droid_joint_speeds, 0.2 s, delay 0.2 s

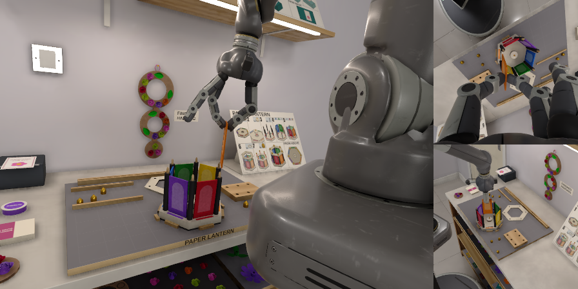R joints 45 -5 18 130 -6 61 -90, 400 -133 274, 10 8 -99, 77 63 13, 0, tips 0 -12 174, 30 96 176, 0 10 176, -30 95 176. Torso joints 768. Base. Camera 38 386 351, 58 -78 -21, -78 -61 10

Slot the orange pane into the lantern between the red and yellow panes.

[-0.03, 0.38, -0.04, 0.23, 0.14, -0.70, 0.16, 1.00, 0.000, 0.000, 0.000, 0.000, 0.000, 0.000, 0.000, 0.000, 0.000, 0.000, 0.000, 0.000, 0.000, 0.000, 0.000, 0.00]
